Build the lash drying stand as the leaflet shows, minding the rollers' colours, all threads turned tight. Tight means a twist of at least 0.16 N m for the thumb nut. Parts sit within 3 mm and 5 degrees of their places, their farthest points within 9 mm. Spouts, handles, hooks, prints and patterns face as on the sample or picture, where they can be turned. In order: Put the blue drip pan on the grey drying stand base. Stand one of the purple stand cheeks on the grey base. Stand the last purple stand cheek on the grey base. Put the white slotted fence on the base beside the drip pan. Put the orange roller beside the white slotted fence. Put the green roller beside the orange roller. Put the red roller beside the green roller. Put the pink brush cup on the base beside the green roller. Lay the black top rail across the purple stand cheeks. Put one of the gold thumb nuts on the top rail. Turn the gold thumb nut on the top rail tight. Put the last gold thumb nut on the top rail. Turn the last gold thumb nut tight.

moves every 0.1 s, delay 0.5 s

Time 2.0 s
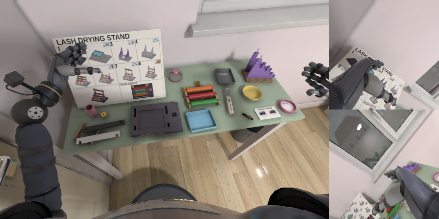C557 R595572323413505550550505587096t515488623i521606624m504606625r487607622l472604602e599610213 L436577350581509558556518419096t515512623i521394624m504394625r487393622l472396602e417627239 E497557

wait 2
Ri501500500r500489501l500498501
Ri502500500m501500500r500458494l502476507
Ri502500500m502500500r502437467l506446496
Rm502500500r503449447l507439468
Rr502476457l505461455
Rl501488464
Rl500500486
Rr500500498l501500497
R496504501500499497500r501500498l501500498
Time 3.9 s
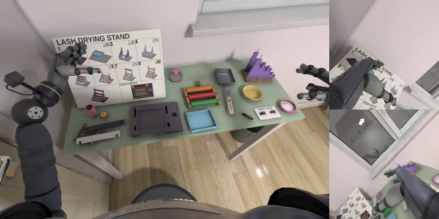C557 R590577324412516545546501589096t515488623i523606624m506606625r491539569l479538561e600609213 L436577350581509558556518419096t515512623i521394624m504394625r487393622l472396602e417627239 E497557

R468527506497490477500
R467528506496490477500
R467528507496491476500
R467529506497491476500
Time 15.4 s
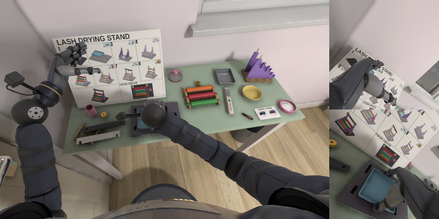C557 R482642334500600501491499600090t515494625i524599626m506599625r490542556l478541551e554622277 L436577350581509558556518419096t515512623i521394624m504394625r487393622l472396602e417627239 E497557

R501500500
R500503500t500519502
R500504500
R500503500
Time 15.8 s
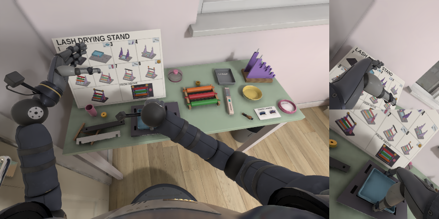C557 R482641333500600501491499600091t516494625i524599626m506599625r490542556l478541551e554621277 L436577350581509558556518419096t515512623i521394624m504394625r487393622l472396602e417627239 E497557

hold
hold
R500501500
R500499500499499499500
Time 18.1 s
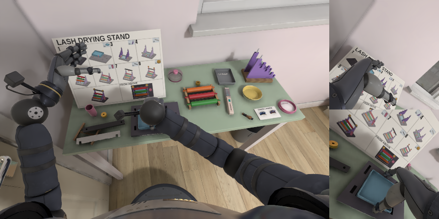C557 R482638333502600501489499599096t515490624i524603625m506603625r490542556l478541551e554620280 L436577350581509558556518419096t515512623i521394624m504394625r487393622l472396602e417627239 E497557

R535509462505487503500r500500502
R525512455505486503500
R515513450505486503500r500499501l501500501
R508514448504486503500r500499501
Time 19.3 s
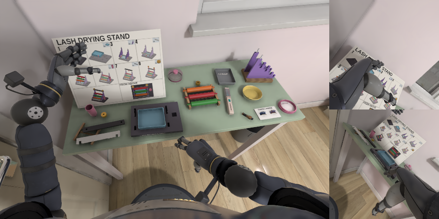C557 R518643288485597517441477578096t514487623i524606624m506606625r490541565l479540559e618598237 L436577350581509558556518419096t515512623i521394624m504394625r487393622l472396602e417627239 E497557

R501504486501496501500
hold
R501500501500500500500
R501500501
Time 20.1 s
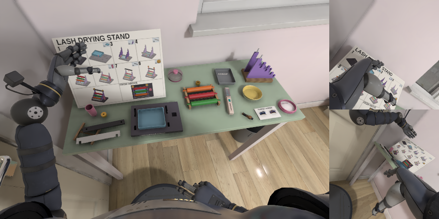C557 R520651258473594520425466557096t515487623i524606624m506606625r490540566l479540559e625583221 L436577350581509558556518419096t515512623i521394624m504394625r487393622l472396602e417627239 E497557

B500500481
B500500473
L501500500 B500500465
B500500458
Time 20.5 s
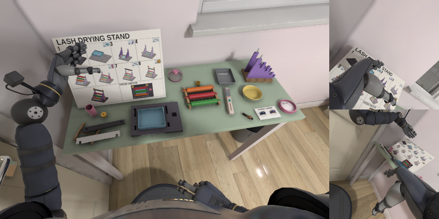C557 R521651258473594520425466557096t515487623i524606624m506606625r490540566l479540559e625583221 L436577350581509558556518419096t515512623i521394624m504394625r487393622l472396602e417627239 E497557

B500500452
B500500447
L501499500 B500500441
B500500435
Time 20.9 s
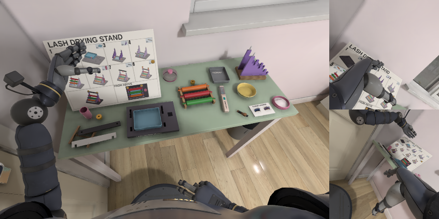C557 R521651258473594520425466557096t515487623i524606624m506606625r490540566l479540559e625583221 L436577350581509558556518419096t515512623i521394624m504394625r487393622l472396602e417627239 E497557

B500500431
B500500427
L500500500 B500500424
B500500421
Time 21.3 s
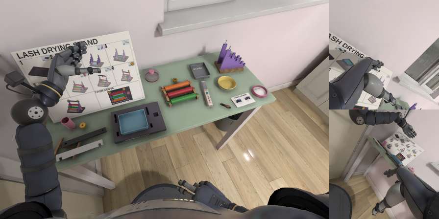C557 R521651258473594520425466557096t515487623i524606624m506606625r490540566l479540559e625583221 L436577350581509558556518419096t515512623i521394624m504394625r487393622l472396602e417627239 E497557

B500500419
B500500418
L500500500 B500500418
B500500418
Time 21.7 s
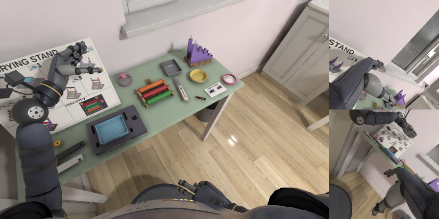C557 R521651258473594520425466557096t515487623i524606624m506606625r490540566l479540559e625583221 L436577351581509558556518419096t515512623i521394624m504394625r487393622l472396602e417627239 E497557

R500500499 L500500500 B500500419
B500500421
B500500424
B500500428
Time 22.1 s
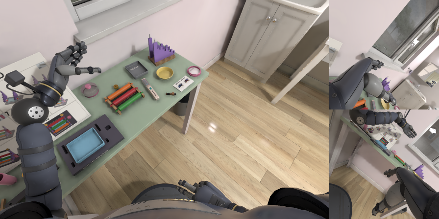C557 R521651258473594520425466557096t515487623i524606624m506606625r490540566l479540559e625583221 L436577351581509558556518419096t515512623i521394624m504394625r487393622l472396602e417627239 E497557

B500500432
B500500436
B500500441
B500500447
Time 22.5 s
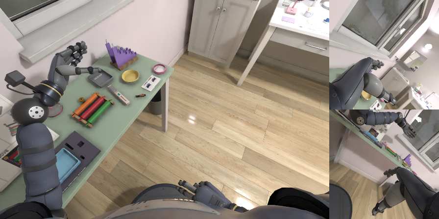C557 R521651258473594520425466557096t515487623i524606624m506606625r490540566l479540559e625582220 L436577351581509558556518419096t515512623i521394624m504394625r487393622l472396602e417627240 E497557

L499500499 B500500454
B500500460
B500500467
L499500500 B500500475
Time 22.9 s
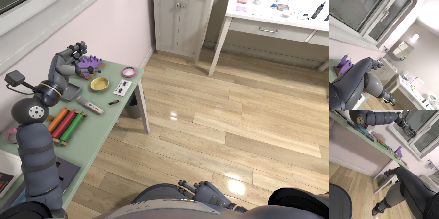C557 R521651258473594520425466557096t515487623i524606624m506606625r490540566l479540559e625582220 L436577351581509558556518419096t515512623i521394624m504394625r487393622l472396602e417627240 E497557

R500500501 B500500483
L499500500 B500500490
B501500496
B507500500
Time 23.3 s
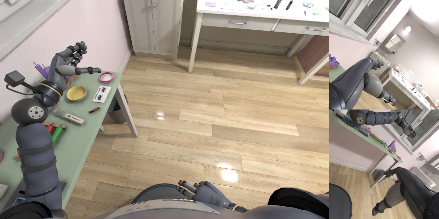C557 R521651258473594520425466557096t515487623i524606624m506606625r490540566l479540559e625582220 L436577351581509558556518419096t515512623i521394624m504394625r487393622l472396602e417627239 E497557

B516500501
B526500501
B536500500
B544500500
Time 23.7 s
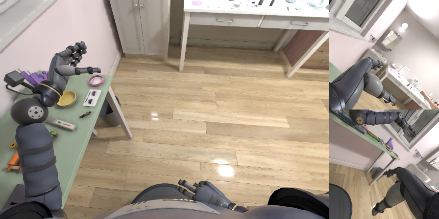C557 R521651258473594520425466557096t515487623i524606624m506606625r490540566l479540559e625583221 L436577351581509558556518419096t515512623i521394624m504394625r487393622l472396602e417627239 E497557

B550500500
B556500500
B561500499
B565500499
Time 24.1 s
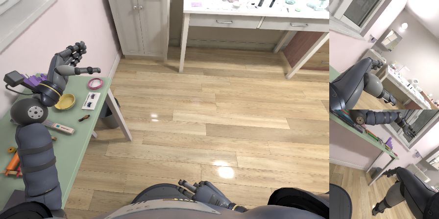C557 R521651259473594521425466557096t515487623i524606624m506606625r490540566l479540559e625583221 L436577351581509558556518419096t515512623i521394624m504394625r487393622l472396602e417627240 E497557

B567500500
B568500500
B567500500
B565500499
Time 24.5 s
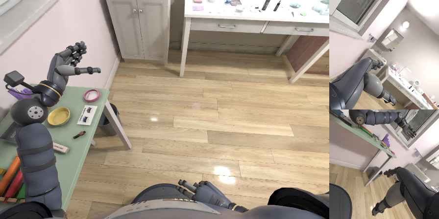C557 R521651259473594520425466557096t515487623i524606624m506606625r490540566l479540559e625583221 L436577351581509558556518419096t515512623i521394624m504394625r487393622l472396602e417627240 E497557

B562500499
B557500500
B550500500
B543500500
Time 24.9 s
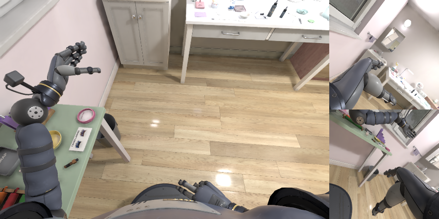C557 R521651258473594520425466557096t515487623i524606624m506606625r490540566l479540559e625583220 L436577350581509558556518419096t515512623i521394624m504394625r487393622l472396602e417627239 E497557

B536500500
B527500500
B517500500
B508500500
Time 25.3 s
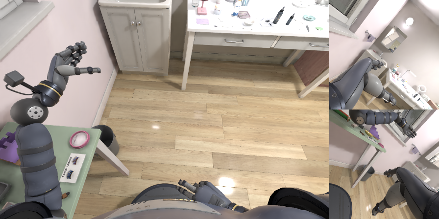C557 R521651258473594520425466557096t515487623i524606624m506606625r490540566l479540559e625582220 L436577350581509558556518419096t515512623i521394624m504394625r487393622l472396602e417627239 E497557

B501500503
B499500511
B500500521
R499500501 L498501500 B500500531
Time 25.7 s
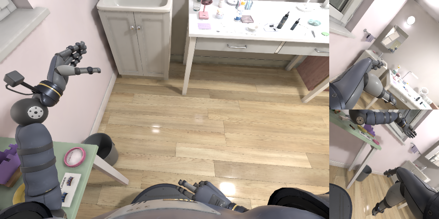C557 R521651258473594520425466557096t515487623i524606624m506606625r490540566l479540559e625582220 L436577350581509558556518419096t515512623i521394624m504394625r487393622l472396602e417627239 E497557

L498501501 B500500539
B500500548
B500500555
B500500561
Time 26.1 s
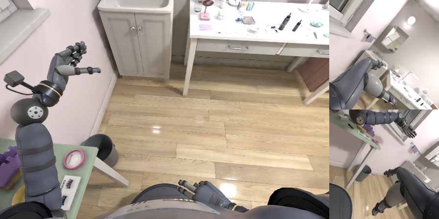C557 R521651259473594520425466557096t515487623i524606624m506606625r490540566l479540559e625583221 L436577351581509558556518419096t515512623i521394624m504394625r487393622l472396602e417627240 E497557

L499500500 B500500566
B500500571
B500500575
B500500578
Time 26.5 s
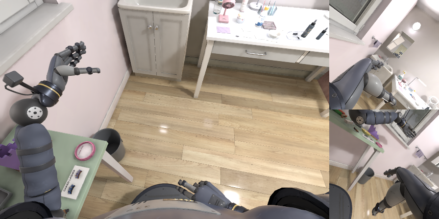C557 R521651258473594520425466557096t515487623i524606624m506606625r490540566l479540559e625583221 L436577350581509558556518419096t515512623i521394624m504394625r487393622l472396602e417627239 E497557

R500500500500499500500 B500500580
B500500580
B500500580
B500500578
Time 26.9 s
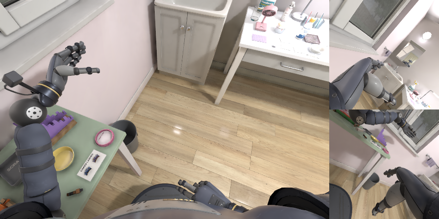C557 R521651258473594520425466557096t515487623i524606624m506606625r490540566l479540559e625583220 L435577350581509558556518419096t515512623i521394624m504394625r487393622l472396602e416627239 E497557

B500500575
B500500571
B500500566
B500500560
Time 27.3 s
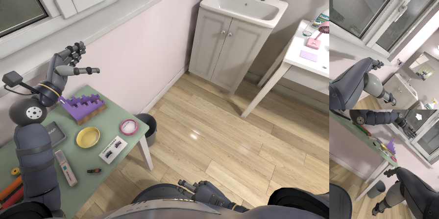C557 R521651258473594520424466556096t515487623i524606624m506606625r490540566l479540559e625583221 L435577350581509558556518419096t515512623i521394624m504394625r487393622l472396602e417627239 E497557

B500500553
B500500545
L501500500 B500500537
B500500529
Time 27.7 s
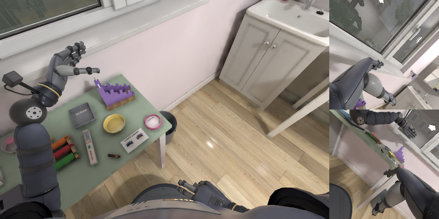C557 R521651258473594520424466556096t515487623i524606624m506606625r490540566l479540559e625583221 L435577350581509558556518419096t515512623i521394624m504394625r487393622l472396602e417627239 E497557

B500500520
R500500500500501500500 L501500500 B500500510
hold
hold
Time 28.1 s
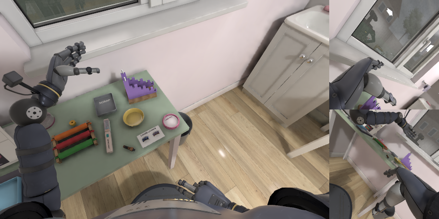C557 R521651258473594520424466556096t515487623i524606624m506606625r490540566l479540559e625583221 L435577350581509558556518419096t515512623i521394624m504394625r487393622l472396602e417627239 E497557

hold
L500500501
hold
L500500500
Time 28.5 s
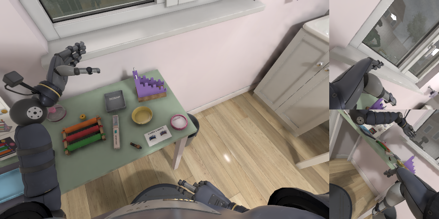C557 R521651258473594520425466557096t515487623i524606624m506606625r490540566l479540559e625583221 L436577350581509558556518419096t515512623i521394624m504394625r487393622l472396602e417627239 E497557

hold
hold
hold
E508499
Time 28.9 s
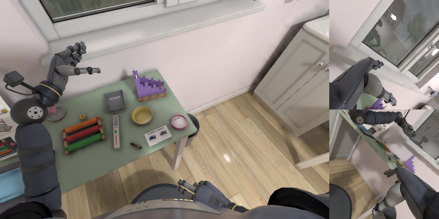C557 R521651259473594520425466557096t515487623i524606624m506606625r490540566l479540559e625583221 L436577350581509558556518419096t515512623i521394624m504394625r487393622l472396602e417627239 E497557

E532495
E565490
E594486
E608483
E603484
E579488
hold
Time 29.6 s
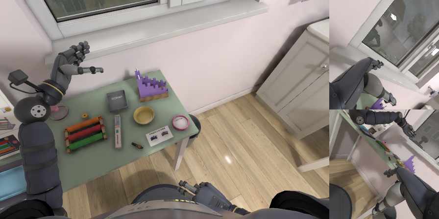C557 R522651257474594521427466560096t515487623i524606624m506606625r490540566l479540559e624583215 L441577353583509554552518417096t515512623i521394624m504394625r487393622l472396602e417627242 E500557

hold
hold
hold
hold
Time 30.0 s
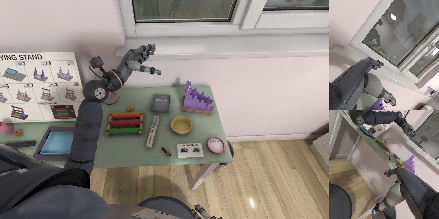C553 R530653244485594530458466584096t515487623i524606624m506606625r490540566l479540559e606584163 L495578364598509515513518403096t515512623i521394624m504394625r487393622l472396602e428628273 E524553

hold
hold
hold
Li501500500r500505501
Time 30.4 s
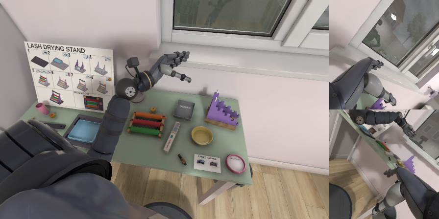C551 R531653238490594532472466590096t515487623i524606624m506606625r490540566l479540559e594584147 L516579362600509500498518402096t515512623i521394624m504394625r487393622l472396602e436629283 E533551

Lm501500500r500528499l501515506
Li502500500m502500500r501560478l505546502
Lr502559452l507563477
Lr504534448l506547454
Lr502508467l504519458
Ll500500480
Lr500499497l501500496
